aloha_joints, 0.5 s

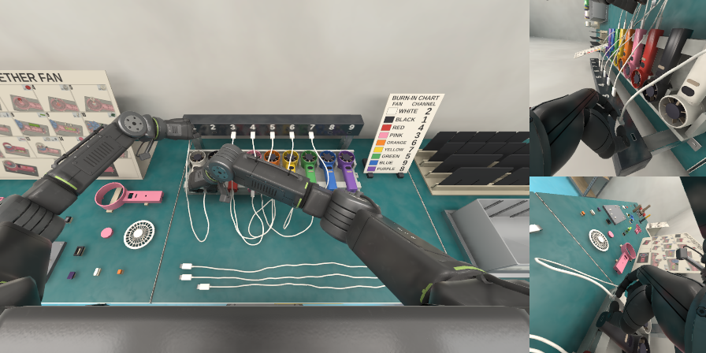R joints 46 -2 -69 75 47 -57 -29, 459 186 120, 21 -1 -98, 0 100 0, 2, tips 16 28 91, 17 48 91, 6 38 53, -9 36 47, -19 35 43. L joints 46 46 -51 75 97 -41 -104, 642 251 179, 68 0 -73, 0 100 0, 5, tips 15 -26 90, 15 -50 92, 5 -38 52, -8 -36 47, -18 -35 43. Torso joints 818. Base. Head 0 56. Camera 125 2 696, 56 0 -83, 0 -100 0
[0.796, 0.809, -0.882, 1.304, 1.701, -0.720, -1.816, 0.07, 0.015, -0.026, 0.090, 0.015, -0.050, 0.092, 0.005, -0.038, 0.052, -0.008, -0.036, 0.047, -0.018, -0.035, 0.043, 0.803, -0.039, -1.210, 1.309, 0.828, -0.996, -0.503, 0.03, 0.016, 0.028, 0.091, 0.017, 0.048, 0.091, 0.006, 0.038, 0.053, -0.009, 0.036, 0.047, -0.019, 0.035, 0.043, 0.818, 0.000, 0.000, 0.000, 0.000, 0.976]

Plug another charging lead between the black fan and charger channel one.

[0.795, 0.810, -0.884, 1.308, 1.697, -0.718, -1.810, 0.00, 0.016, -0.034, 0.087, 0.016, -0.043, 0.088, 0.005, -0.038, 0.052, -0.008, -0.036, 0.047, -0.018, -0.034, 0.044, 0.801, -0.039, -1.209, 1.308, 0.828, -0.993, -0.503, 0.00, 0.016, 0.035, 0.087, 0.017, 0.041, 0.087, 0.006, 0.038, 0.053, -0.009, 0.036, 0.047, -0.018, 0.035, 0.043, 0.818, 0.000, 0.000, 0.000, 0.000, 0.975]
